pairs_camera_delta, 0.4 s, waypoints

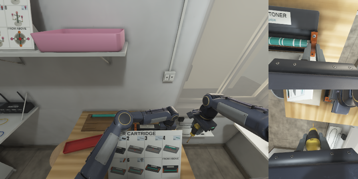R 356 233 559, 0 81 59, -22 -58 79, 32. L 233 329 738, 1 80 59, 100 -1 1, 13. Base. Camera 764, 0 -81 -59

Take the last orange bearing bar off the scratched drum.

R: position x=+0 y=+0 z=+0 rotation rx=+0.0 ry=-0.1 rz=-0.1 grip=-32 | L: position x=+0 y=-15 z=-11 rotation rx=+0.1 ry=+0.0 rz=-0.1 grip=-5 | base forward=+0 left=+0 turn_left=+0.0
